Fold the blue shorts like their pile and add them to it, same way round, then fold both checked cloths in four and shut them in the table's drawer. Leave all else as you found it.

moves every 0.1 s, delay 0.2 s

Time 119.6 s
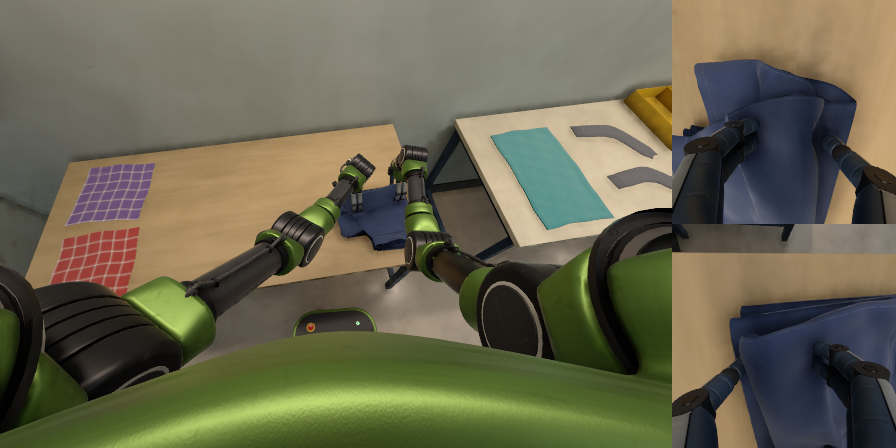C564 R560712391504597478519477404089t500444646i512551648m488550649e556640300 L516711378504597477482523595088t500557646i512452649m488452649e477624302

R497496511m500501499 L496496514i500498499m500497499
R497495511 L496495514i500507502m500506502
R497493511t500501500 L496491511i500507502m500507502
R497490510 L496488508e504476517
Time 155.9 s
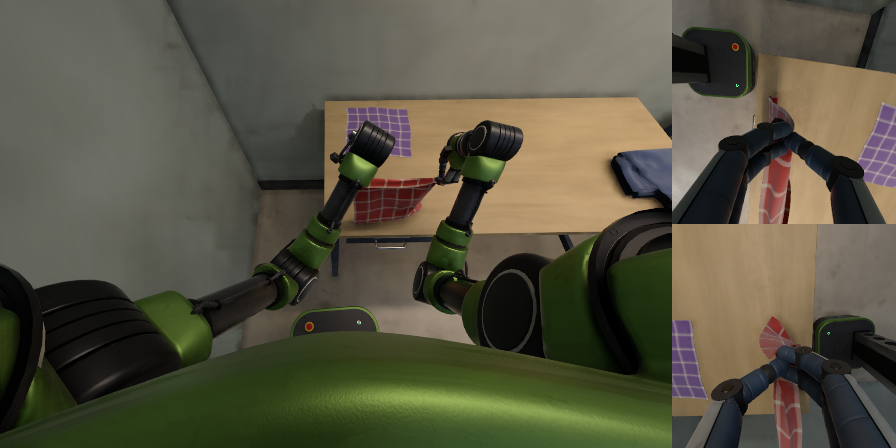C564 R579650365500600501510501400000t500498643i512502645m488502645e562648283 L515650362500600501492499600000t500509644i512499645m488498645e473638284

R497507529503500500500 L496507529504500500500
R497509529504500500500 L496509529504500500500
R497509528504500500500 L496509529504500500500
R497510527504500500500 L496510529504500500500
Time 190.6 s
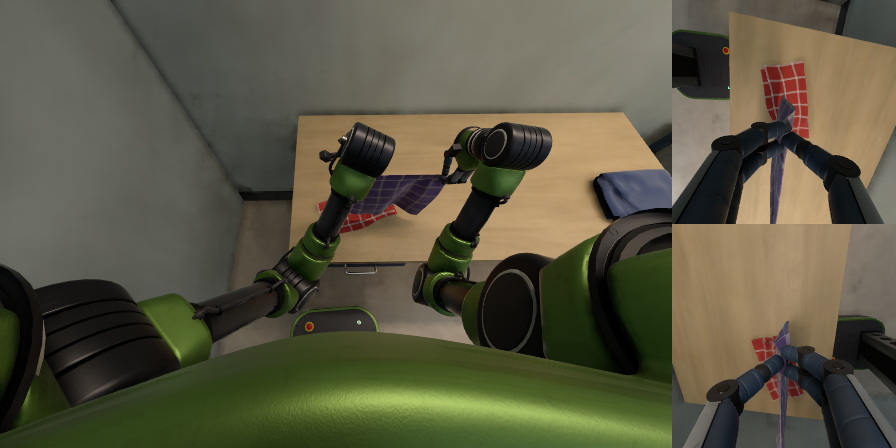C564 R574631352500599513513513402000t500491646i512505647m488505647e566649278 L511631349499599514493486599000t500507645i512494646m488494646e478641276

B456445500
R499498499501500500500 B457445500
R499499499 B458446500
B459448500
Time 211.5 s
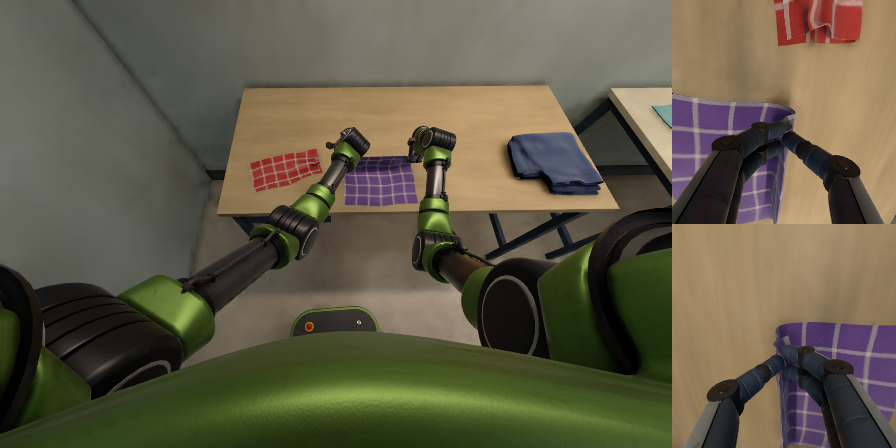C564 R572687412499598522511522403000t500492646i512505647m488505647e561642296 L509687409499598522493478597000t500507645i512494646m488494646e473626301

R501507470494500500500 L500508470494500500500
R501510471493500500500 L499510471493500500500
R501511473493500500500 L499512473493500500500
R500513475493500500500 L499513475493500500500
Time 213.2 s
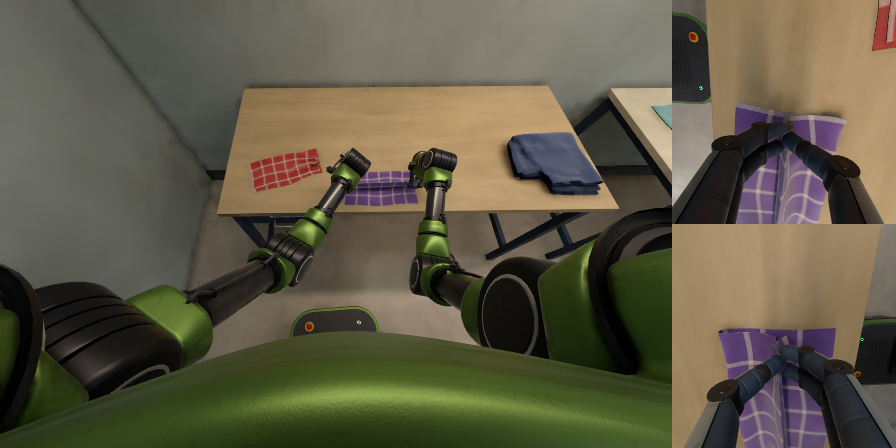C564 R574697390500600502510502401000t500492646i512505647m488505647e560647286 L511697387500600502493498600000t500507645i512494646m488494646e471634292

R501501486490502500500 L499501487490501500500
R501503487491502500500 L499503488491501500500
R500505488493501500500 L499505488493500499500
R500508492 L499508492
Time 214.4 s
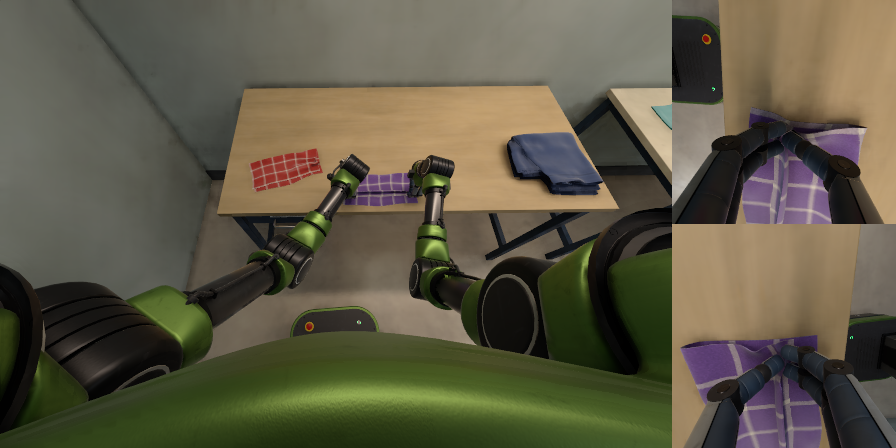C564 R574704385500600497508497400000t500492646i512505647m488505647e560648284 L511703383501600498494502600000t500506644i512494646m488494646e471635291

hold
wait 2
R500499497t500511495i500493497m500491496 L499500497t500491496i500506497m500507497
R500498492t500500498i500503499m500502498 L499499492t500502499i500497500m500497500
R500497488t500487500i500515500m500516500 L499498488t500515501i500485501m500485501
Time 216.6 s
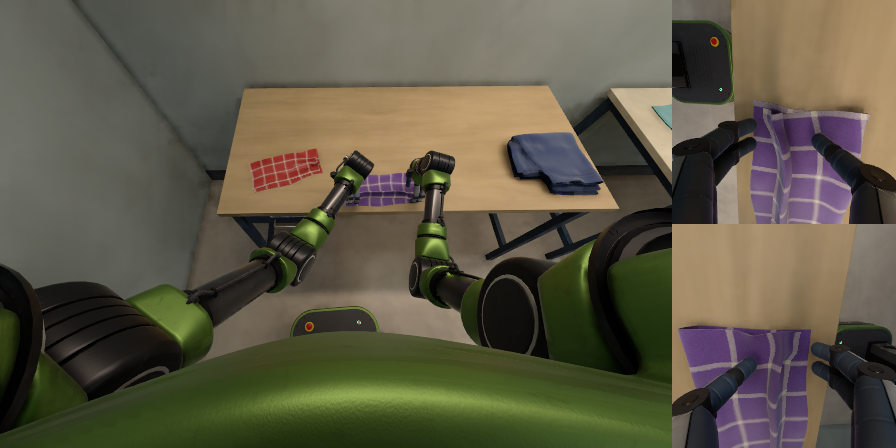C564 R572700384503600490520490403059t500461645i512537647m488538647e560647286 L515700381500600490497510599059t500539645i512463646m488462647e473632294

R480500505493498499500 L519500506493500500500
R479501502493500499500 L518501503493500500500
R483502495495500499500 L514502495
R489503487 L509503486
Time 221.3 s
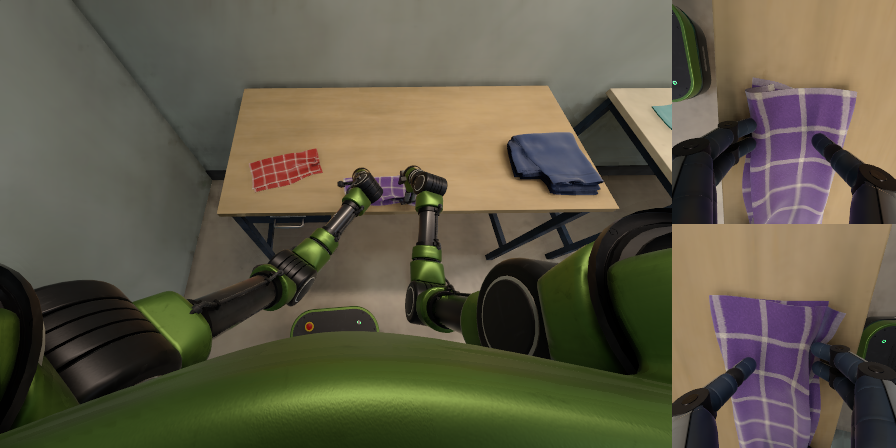C564 R564702384497598519516520403060t500461645i512538647m488538647e557651271 L520702381499598520494480598060t500539645i512462646m488462647e472639283

R498503504488500498500
R498503504488500498500
R499502502490500498500
R499501501493500499500
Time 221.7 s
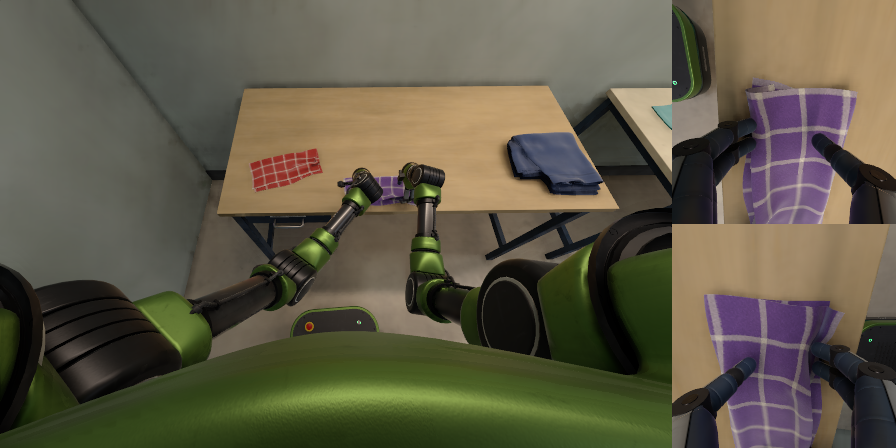C564 R564703386499600507516508402060t500461645i512538647m488538647e557649279 L520702381499598520494480598060t500539645i512462646m488462647e472639282

hold
hold
L499499499
hold
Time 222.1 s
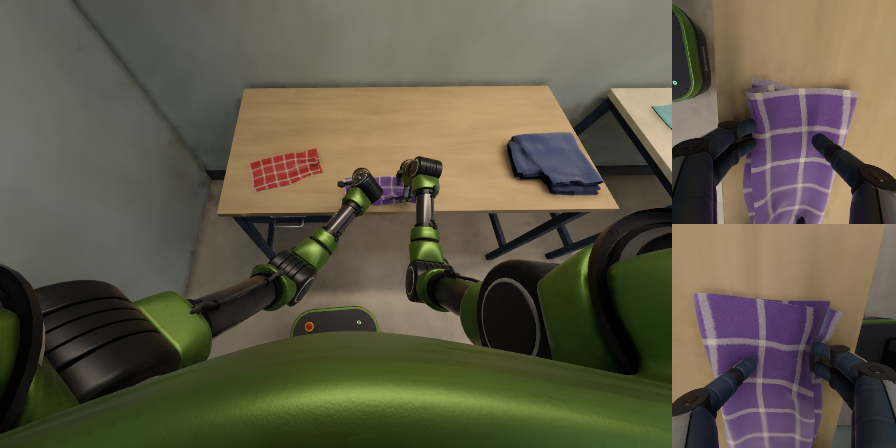C564 R564703386500600500516500401060t500461645i512538647m488538647e557648283 L520702381499598520494480598060t500539645i512462646m488462647e472639282

hold
R499501499
R499503499
R499504499
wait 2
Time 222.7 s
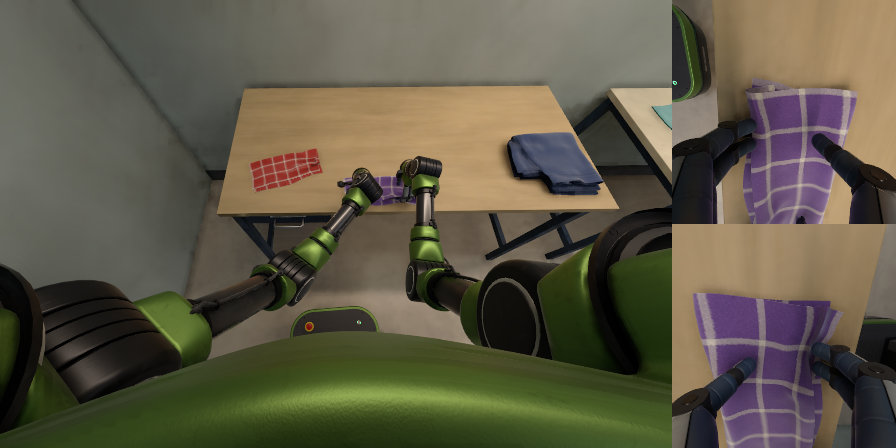C564 R564704386500600500516499401060t500461645i512538646m488538647e557648283 L520702381499598520494480598060t500539645i512462646m488462647e472639282

R500502498
hold
hold
hold
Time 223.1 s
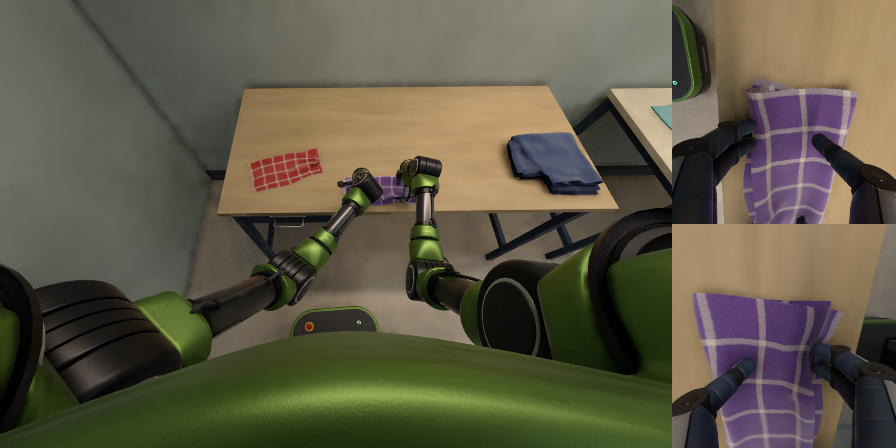C564 R564704386500600499516499401060t500461645i512538646m488538646e558648283 L520702381499598520494480598060t500539645i512462646m488462647e472639283

R499502501t500490500i500510500m500509500
R498503505t500483500i500517500m500516500
R498503507t500483500i500518500m500517500
R498503506t500487499i500515499m500515499
R498502504i500510499m500510499
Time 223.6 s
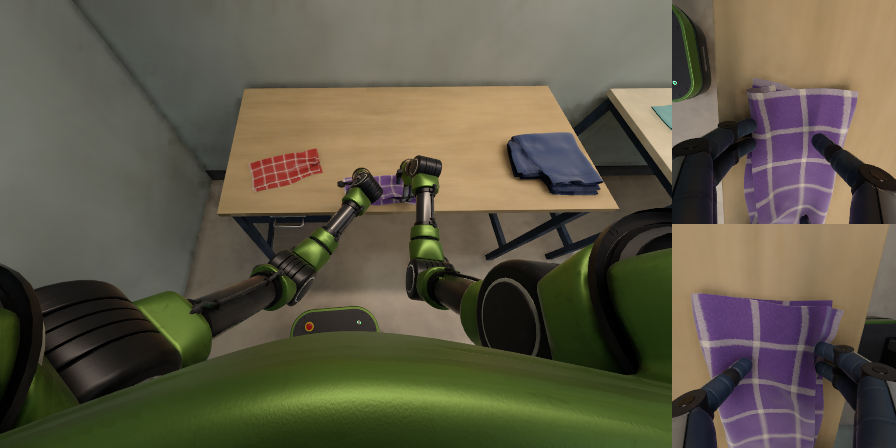C564 R564704388500600499516499401080t500450646i512547647m488547647e558647285 L520702381499598520494480598060t500539645i512462646m488462647e472639283

R499502501t500497500i500503500m500503500
R499502499t500507501i500493501m500493501
Rt500514501i500487501m500488501
Rt500516501i500486501m500486501
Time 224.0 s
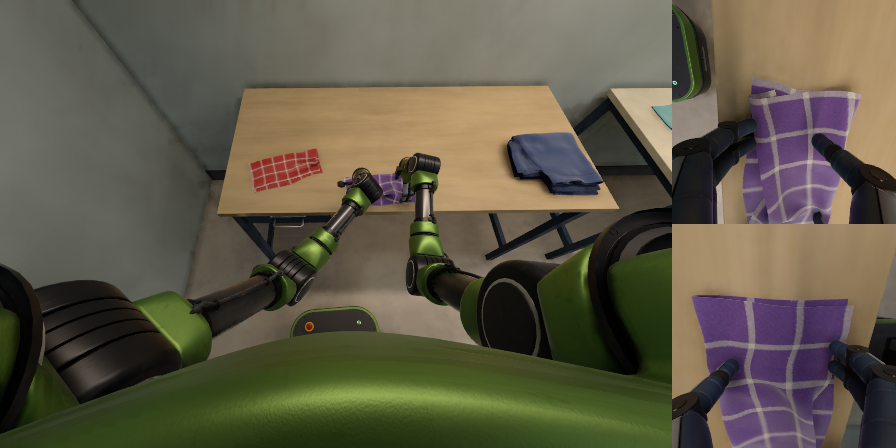C564 R564704390500600499516499401097t500442645i512556646m488556646e558647286 L520702381499598520494480598060t500539645i512462646m488462647e472639282

Rt500513500i500488500m500488500
Ri500491500m500491500
Rt500505499i500493500m500493500
Rt500504499i500493500m500493500
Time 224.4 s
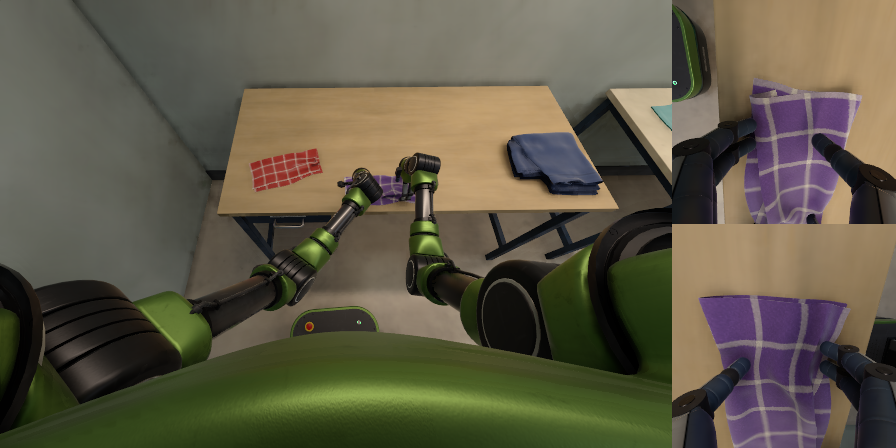C564 R564704390500600499516499401070t500457646i512544646m488544647e558647287 L520702381499598520494480598060t500539645i512462646m488462647e472639283

hold
hold
Ri500496500m500496500
hold
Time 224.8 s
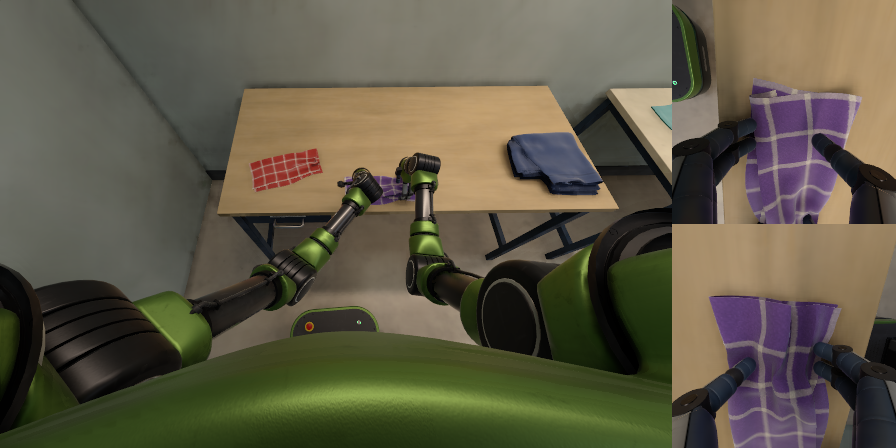C564 R564704390500600499516499401061t500461645i512539646m488539646e558647287 L520702381499598520494480598060t500539645i512462646m488462647e472639283

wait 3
R499498499t500499501i500499501m500499501 L499495499
R499492499t500497501i500502501m500502501 L499490498
R500484500501501500500t500494500i500505500m500505500 L498483498498500500500
R502476501502502500500i500506500m500506500 L497478499496501500500
R506475505503503500500t500496500 L494478507494500500500
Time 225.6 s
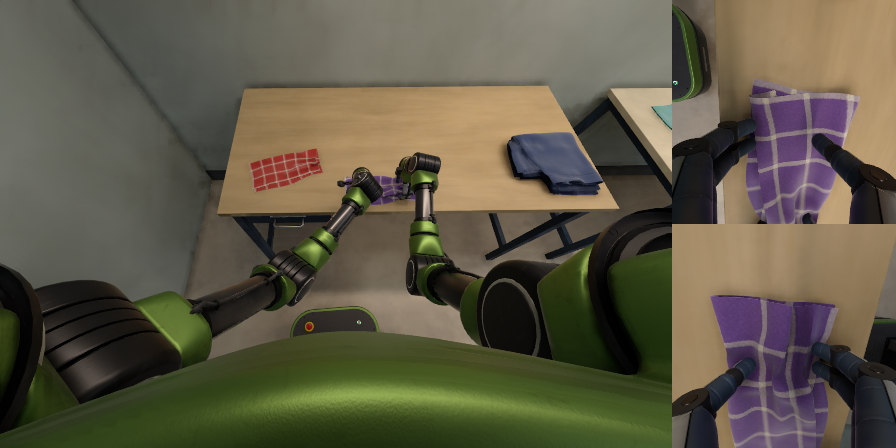C564 R564703389500600499516499401062t500459646i512539647m488539647e557647286 L520700381499598520494480598060t500539645i512462646m488462647e472640282

R509478511503503500500m500503500 L491482515493500500500
R512484516503503500500 L489488523494500499500
R513489518 L489493526494500499500
R514493518502502500500 L488495528495500500500
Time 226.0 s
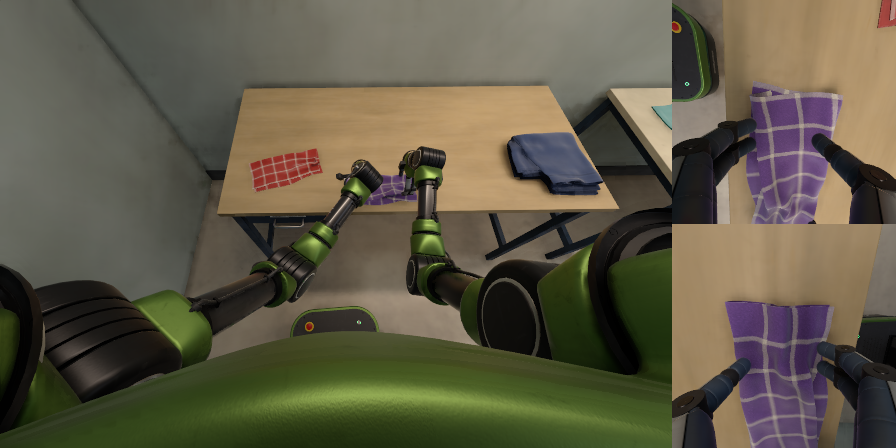C564 R566695392500600502513502401072t500454646i512544647m488544647e558646289 L518693384499599513494487599060t500539645i512462646m488462647e473637288

R513494517502502500500 L489496526496500500500
R510496513 L491497521497500500500
R507497508 L493498514
R503498504501501500500
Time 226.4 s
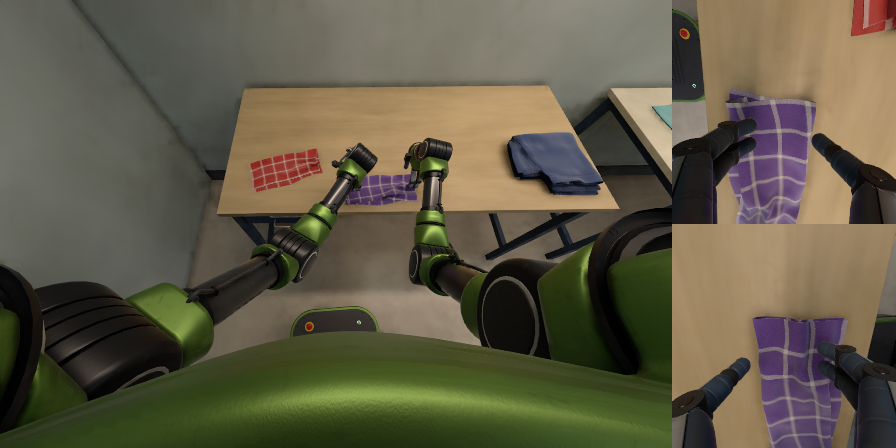C564 R571693398500600504510504401073t500454646i512544647m488544647e560644293 L514692393499600507494493600060t500539645i512462646m488462647e474630297

hold
L499499499
hold
hold
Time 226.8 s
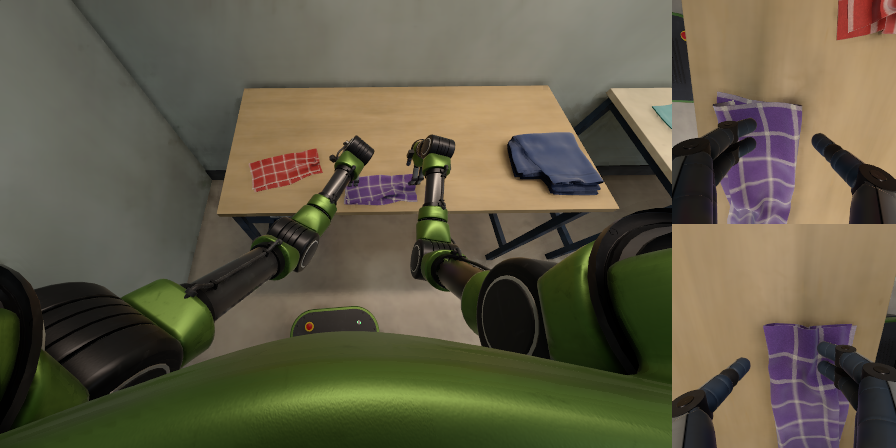C564 R572693400500600505509505401073t500454646i512544647m488544647e561643294 L513692396500600506494494600060t500539645i512462646m488462647e474628299

R500501499t500508500i500492500m500492500 L499502499499500500500t500492500i500508500m500508500
R501504500499499500500t500512500i500488500m500488500 L500505499t500488500i500512500m500512500
R502507501498499500500t500512500i500488500m500488500 L500510500497499500500t500488500i500512500m500512500
R502510502497499500500t500512500i500488500m500488500 L501514500496499500500t500497500i500502500m500503500
R502512501496499500500t500502500i500499500m500499500 L501516500496499499500t500493499i500505499m500506499
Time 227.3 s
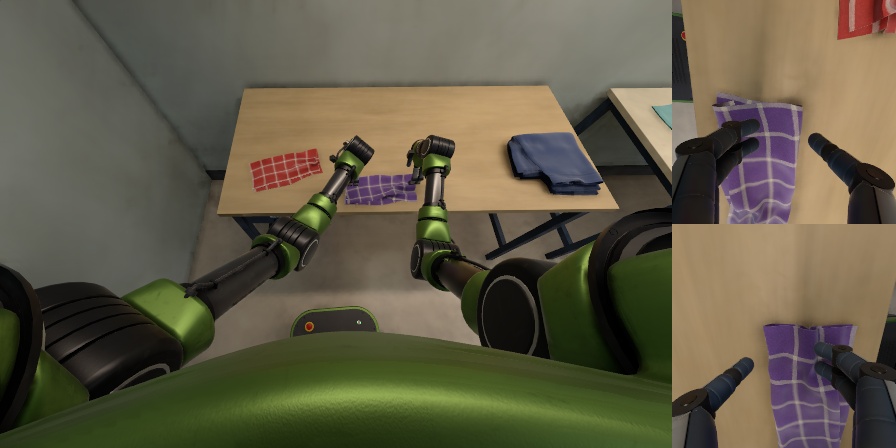C564 R572694401500600504510504401056t500463646i512536647m488536647e561643295 L513693396499600505494495600043t500531645i512470647m488470647e474627300

R501514501496499499500t500506499i500495499m500495499 L500517499496499499500t500498500i500501500m500502500
R500514500497499499500t500506500i500495500m500495500 L500517499497499499500t500494499i500505499m500505499
R499514500t500505500i500495500m500495500 L499516499t500499500i500501500m500501500
R499512499499500500500t500501500i500499500m500499500 L499513499499500500500t500501500
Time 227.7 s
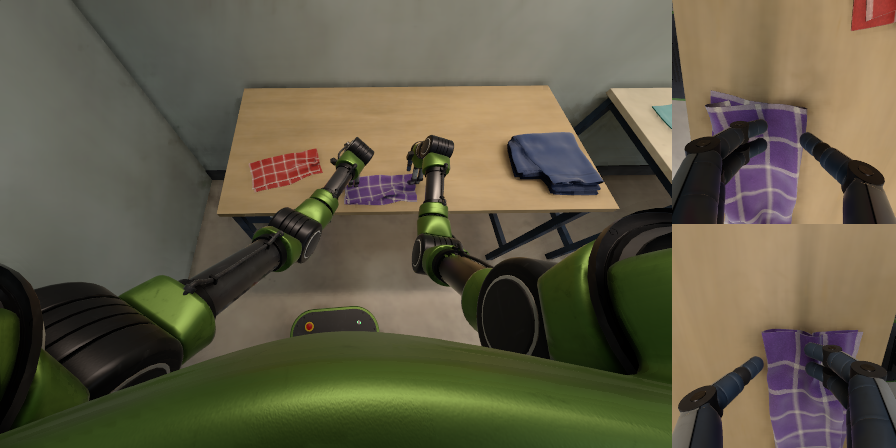C564 R573698401500600500511500401044t500469646i512530647m488530647e561641298 L514698396500600500493500600033t500525645i512475646m488475646e476624303

R499509499t500505499i500496499m500496499 L499508499i500500501
R500504499t500509497i500493498m500493498 L499504498
Rt500512497i500491498m500491498
hold
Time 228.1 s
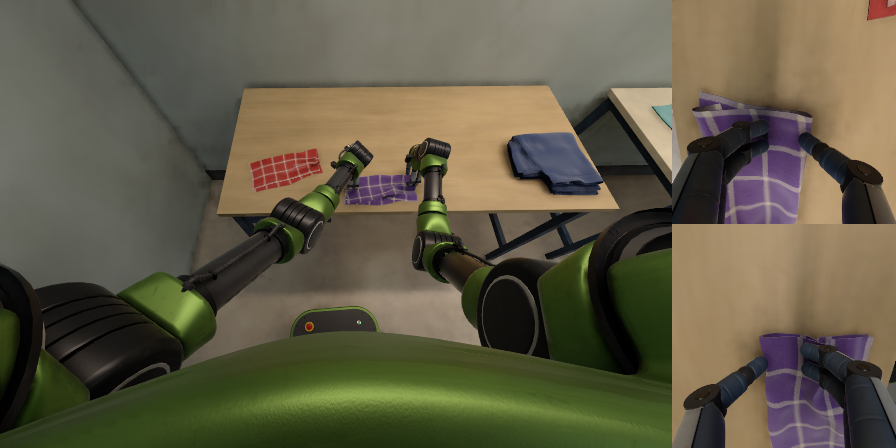C564 R573703401500600498511498401031t500476645i512524646m488525646e561640299 L514704397500600498493502600032t500525645i512476646m488477646e477619307

R499499499t500503500i500497500m500497500
Rt500490503i500506502m500506502 Lt500500501
hold
R499500499 L499501498
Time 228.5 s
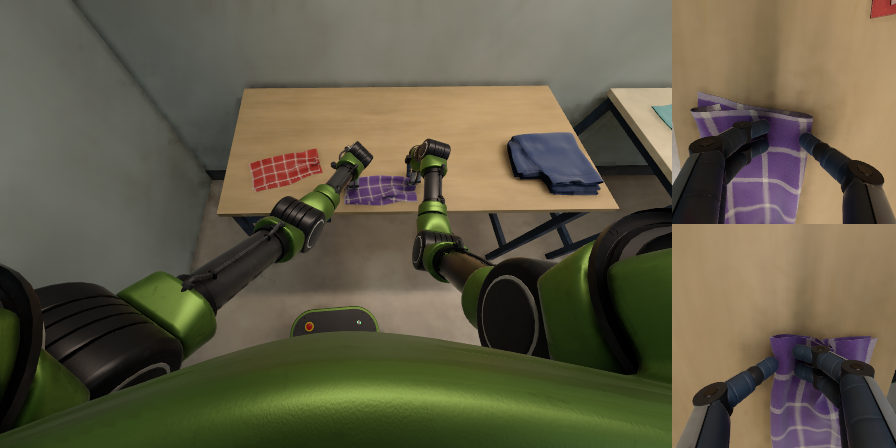C564 R573703402500600498511498401015t500485643i512517645m488518645e562640299 L514704397500600498493502600032t500525645i512476646m488477646e478619307

R499499499 L499499498
Li500499500
hold
hold
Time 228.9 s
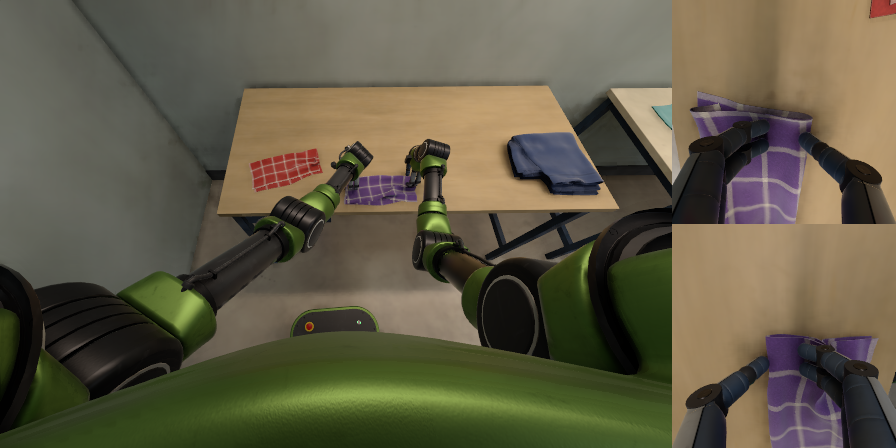C564 R573703402500600498511498401031t500475646i512523647m488524647e562640299 L514704397500600498493502600031t500525646i512476647m488477646e478619307

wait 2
R500500497 L499501498t500501500
R500502495 L499503498
R500503495 L499505498
R499503496
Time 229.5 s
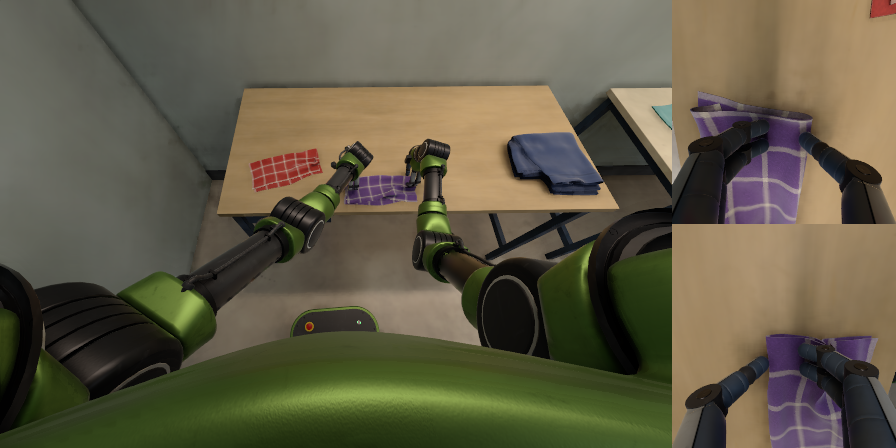C564 R573703401500600498511498401032t500475646i512523647m488524647e562641299 L514704397500600498493502600031t500525646i512476646m488477646e478619307

hold
L498504498i500500501
R499502500 Lm500499500
Ri500502501
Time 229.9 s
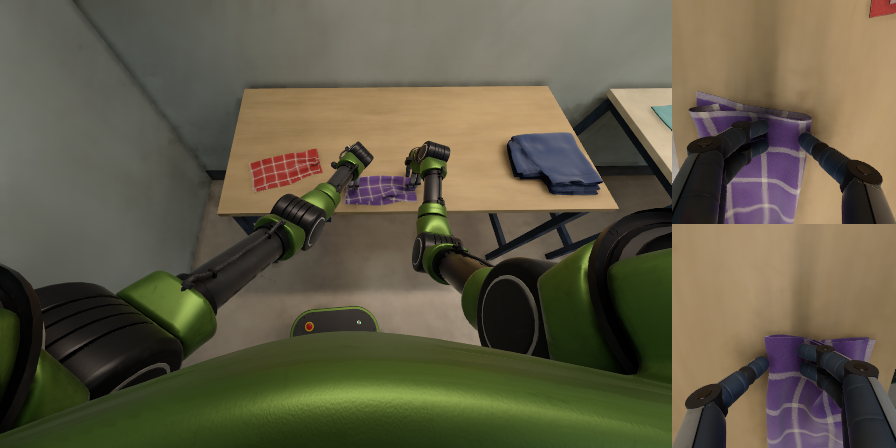C564 R574704401500600499511499401031t500475646i512523646m488524647e562641299 L514704397500600498493502600031t500524645i512476646m488476646e478618309

R499502499 Lt500502501
Ri500502501
Lt500503501i500501501
hold
Ri500503501
Rt500504500i500499501m500497500 Lt500498500i500504500m500503500
Rt500505500i500496501m500495500 Lt500496500i500505500m500504500
Rt500505500 L499503498t500495500i500505500m500504500
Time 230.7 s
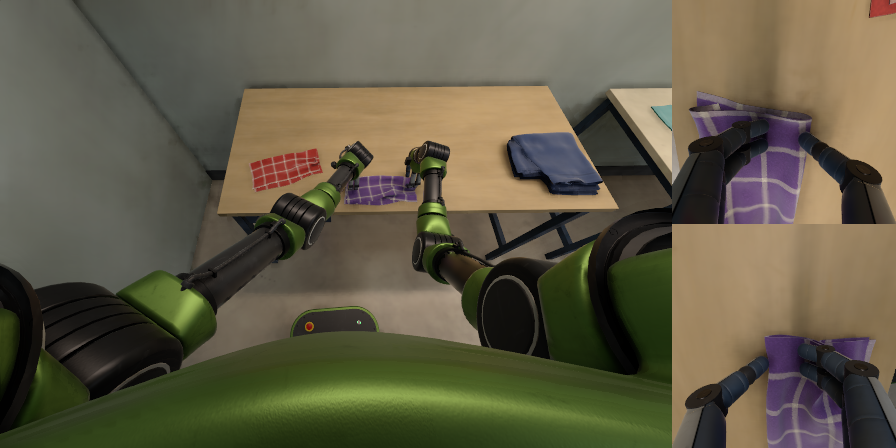C564 R574704401500600498511498401031t500475646i512523646m488524647e562641299 L514704398500600498493502600031t500524645i512476647m488476646e478617309

Rt500506500i500495500m500495500 Li500505500m500504500
Rt500506500i500495500m500495500 L498504497t500496500i500505500m500504500
Rt500506500i500495500m500495500 Lt500496500i500505500m500504500
Rt500506500i500495500m500495500 L498504497t500496500m500505500
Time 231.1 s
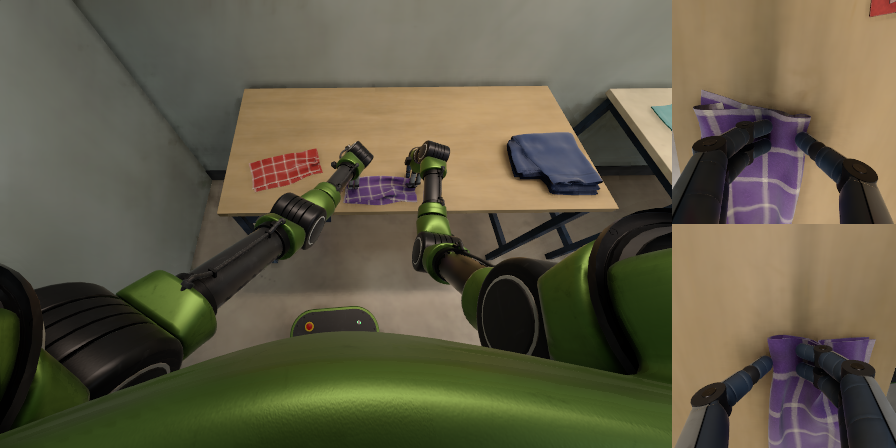C564 R574704401500600498511498401023t500480646i512521647m488519647e562641299 L514704398500600498493502600023t500520645i512480646m488480646e478617309

R500502499t500507499i500495500m500495500 Lt500496500i500504500
Rt500507499i500495500m500495500 Lt500496500i500504500m500505500
Rt500507499i500495500m500494500 Lt500496500i500504500
Rt500506500i500495500m500494500 Lt500496500i500504500m500504500
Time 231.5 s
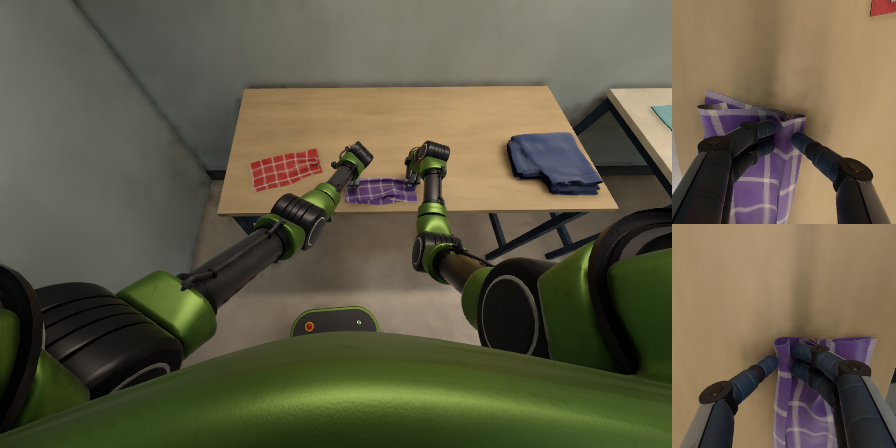C564 R574704401500600498511498401014t500485646i512518647m488514647e562641299 L514704397500600498493502600015t500516645i512484646m488484646e478618309

Rt500505500i500495500m500494500 Lt500496500m500504500
Rt500505500i500495500m500494500 Lt500496500i500504500m500504500
R499502499t500506499i500495500m500493499 Lt500496501i500503501m500504501
Rt500506499i500495500m500498499 Lt500496500i500504500m500504500
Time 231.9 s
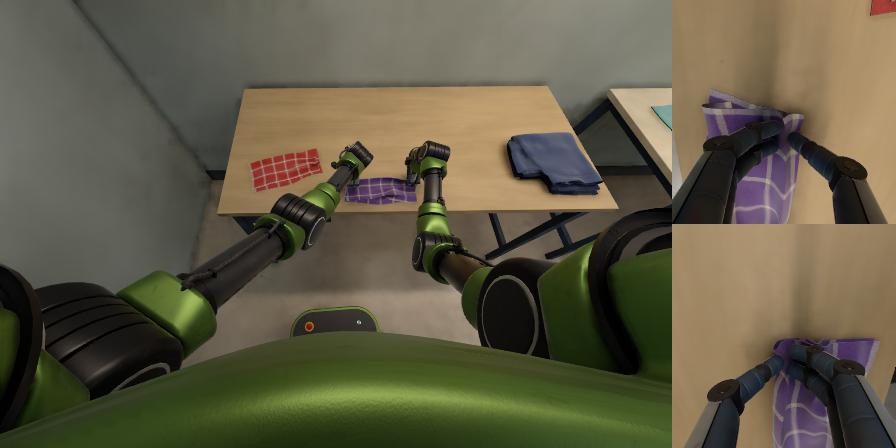C564 R574704401500600498511498401001t500492646i512512647m488509647e562641299 L514704397500600498493502600006t500512645i512488646m488488646e478618309

Rt500502499i500494500 Lt500497500i500504500m500505500
Lt500500499i500505500m500500499
Rt500506497i500497498m500495498 Li500505500
Rt500509496i500495497m500492497 Li500506500
Rt500512494i500493496m500490496 Lt500496499i500501499m500502500
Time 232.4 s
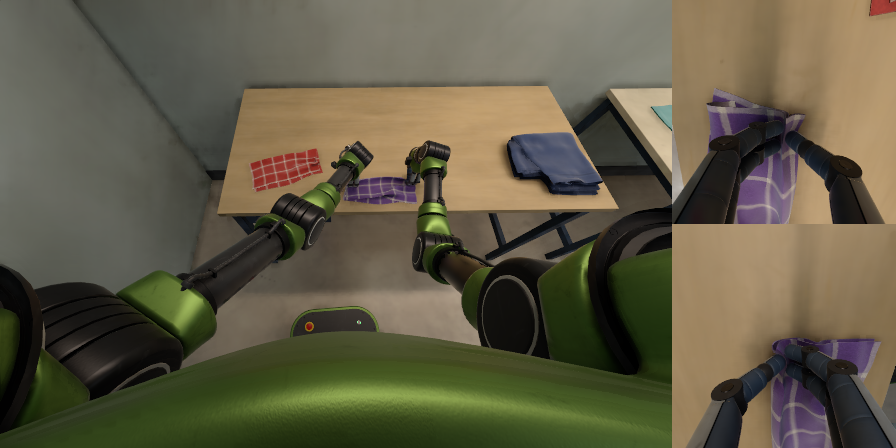C564 R574704401500600498511498401000t500493647i512509648m488508647e562641299 L514704398500600498493502600003t500511646i512492647m488489647e478618309

Rt500512495i500493497 Lt500493498i500503499m500505499
Rt500516493i500490496m500487495 Lt500489495i500506497m500508497
Rt500517491i500488495m500486494 Lt500485493i500510495m500512495
Rt500517491m500485494 Lt500485493
hold
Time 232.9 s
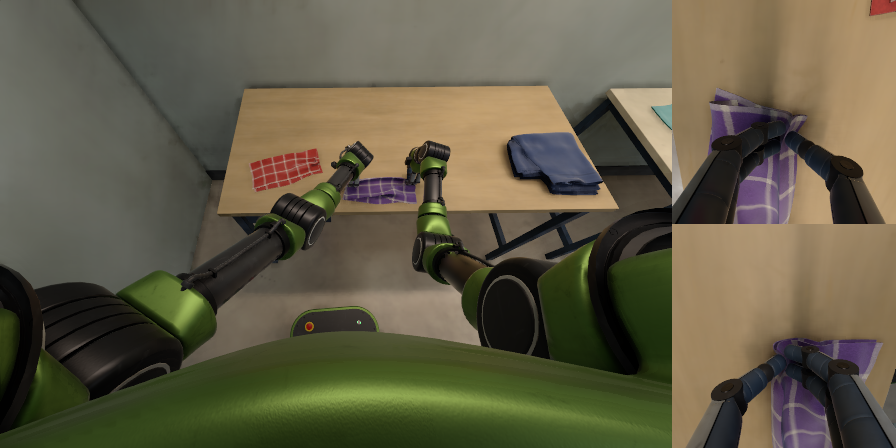C564 R574704401500600499511499401000t500494646i512509646m488508647e562641299 L514704397500600498493502600000t500509645i512493646m488491646e478618309

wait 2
R499496498 L497499498
R499490498500501500500 L497492498
R499479498501501500500 L496481498501501500500
R499469497 L497469498
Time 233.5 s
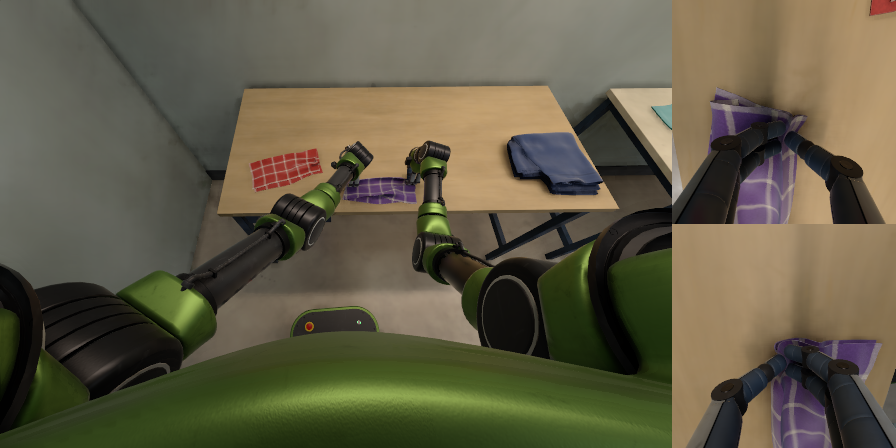C564 R574703400500600498511498401000t500494646i512509646m488507647e561641298 L514704397500600498493502600000t500509645i512493646m488492646e478619307

R499463496502501500500 L497463497502501500500
R499462494 L498462496502501500500
R500464491501501500500 L498464493
R500465488501501500500 L499465489501500500500
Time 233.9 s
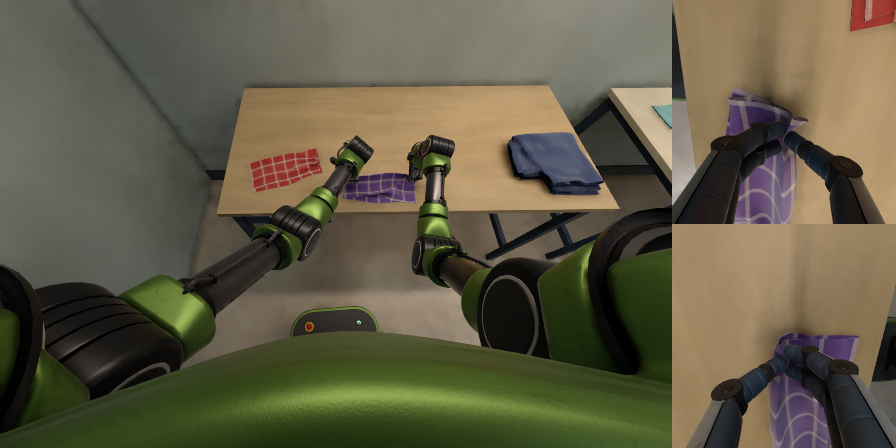C564 R574693399500600500510500401000t500494646i512509646m488507647e561642296 L513694397500600500494500600000t500509645i512493646m488492646e475625302

R500466485 L499466485501500500500
R499467483501500500500 L499467481
R499469479501500500500 L499470478501500500500
R500472475502500500500 L500472475502500500500
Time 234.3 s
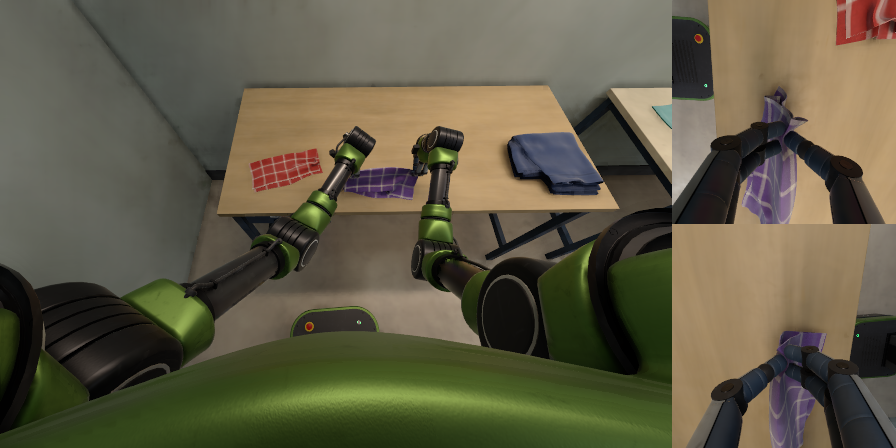C564 R574681395500600502509502400000t500494646i512509646m488507647e561644293 L513682393500600502494498600000t500509645i512493646m488492646e473630297

R500476472 L500477471
R500481468501500500500 L500481468
R500485466 L500485466501500500500
R500488465 L500488465
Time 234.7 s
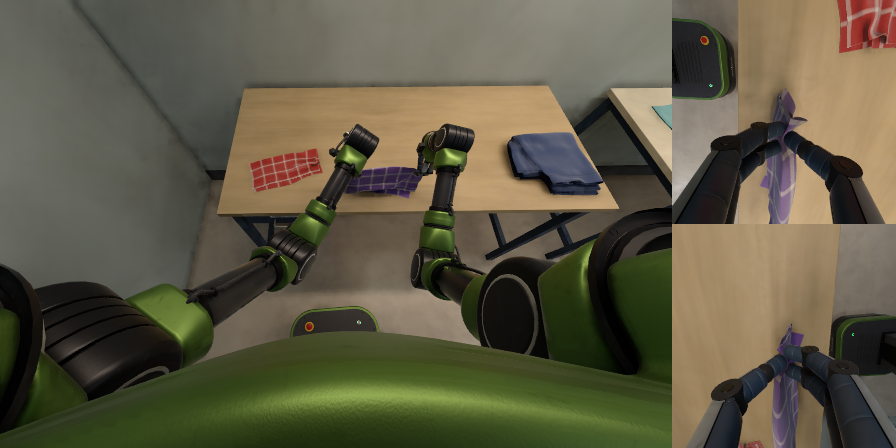C564 R574672387500600504509504401000t500494646i512509646m488507647e560647286 L514672384500600504494496600000t500509645i512493646m488492646e472635290

R500492464500500500500 L500492464
R500495463 L500495463
R500498463 L500498463500500501500
R500499463500500500500 L500499463
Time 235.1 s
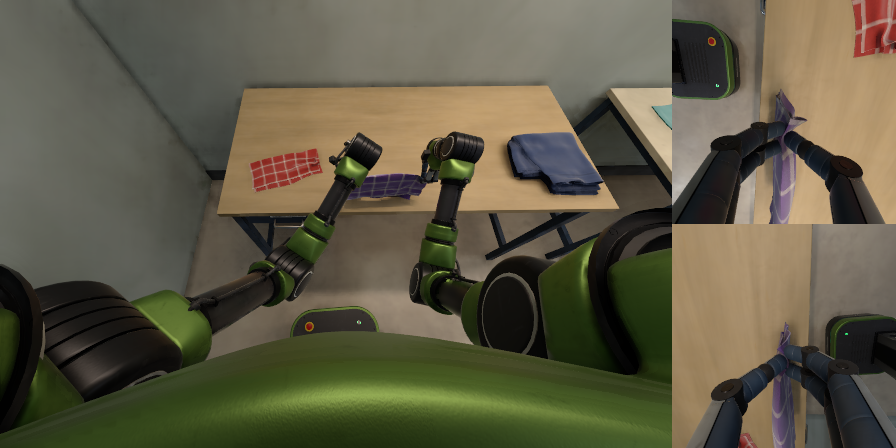C564 R574668375500600505509505401000t500494646i512509646m488507647e559650277 L514669373500600505494495600000t500509645i512493646m488492646e470641282

R500500465 L500501465
R500501468 L499502468
R500502475 L499502475
R500502482 L499502482
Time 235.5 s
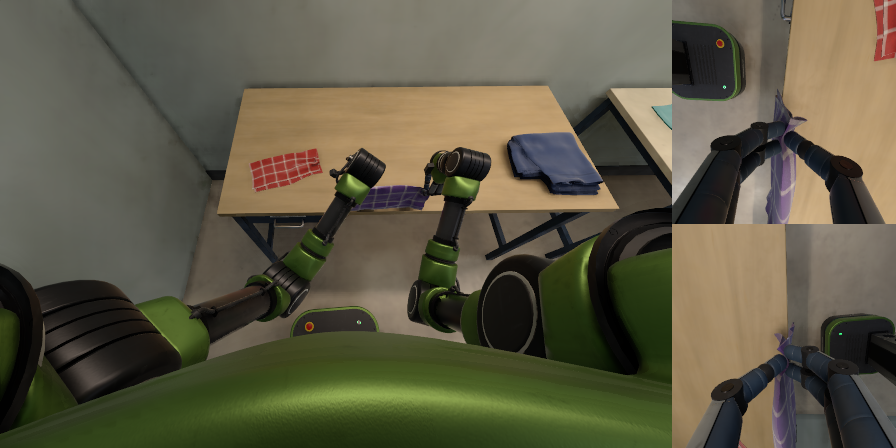C564 R575668364500600505509505401000t500494646i512509646m488507647e558651269 L515668362500600505494495600000t500509645i512493646m488492646e468644276

R499501490 L499501490
R499500495 L499500495
hold
hold
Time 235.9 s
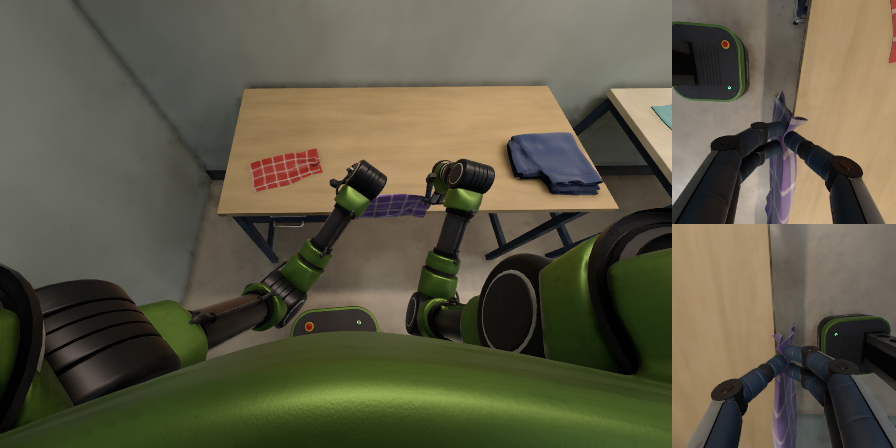C564 R575669358500600505509505401000t500494646i512509646m488507647e557652263 L515669355500600505494495600000t500509645i512493646m488492646e466646271

hold
hold
hold
hold
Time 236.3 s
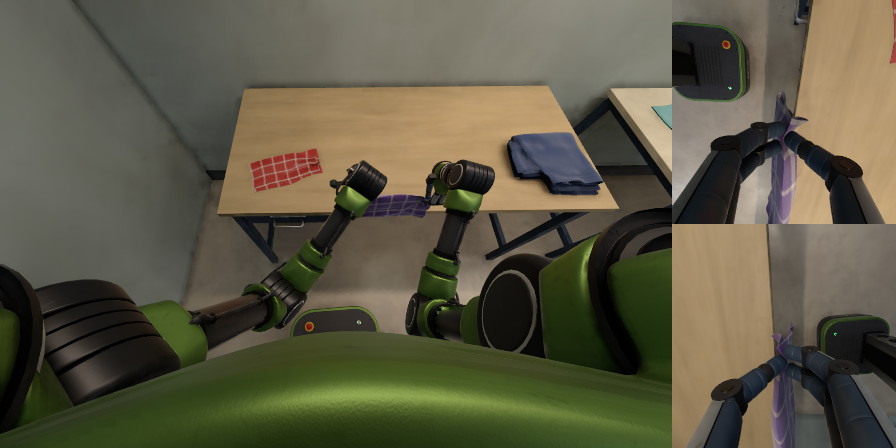C564 R575669357500600505509505401000t500494646i512509646m488507647e557652262 L515669354499600505494495600000t500509645i512493646m488492646e466646271

hold
hold
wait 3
R498501494500499500500 L498501494
R497504489500498500500 L496504489
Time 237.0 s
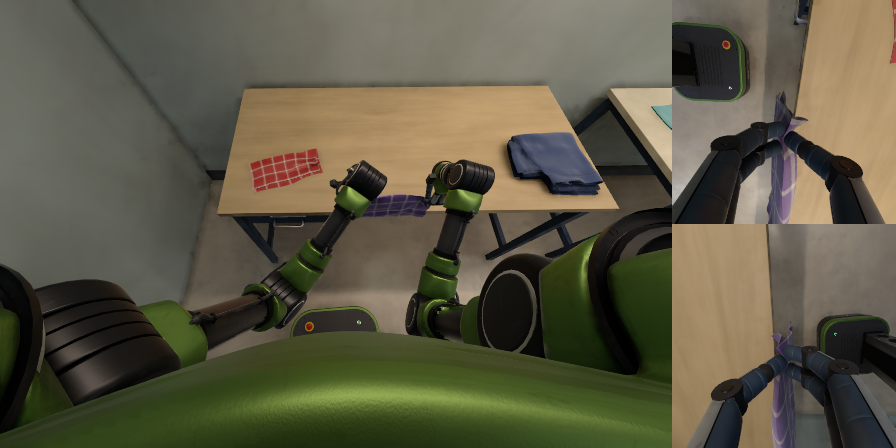C564 R575669357500600505509505401000t500494646i512509646m488507647e557652262 L515669355499600505494495600000t500509645i512493646m488492646e466646271

R494512486499497499500 L493512486499500499500
R491520486498497499500 L491519487498501499500
R488528491 L489526491497501499500
R488532496498499500500 L489531497497500500500
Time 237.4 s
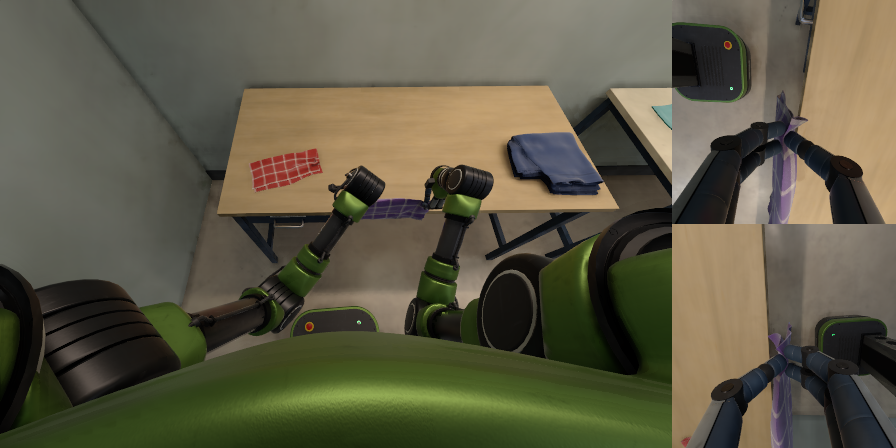C564 R574673354500600503512503401000t500494646i512509646m488507647e555653258 L513673351500600504494496600000t500509645i512493646m488492646e464647268

R489534500497499500500 L489534500497500500500
R490533502497500500500 L490534503497500500500
R491531508496500500500 L490532508497500500500
R491528513496500500500 L491528513496500500500
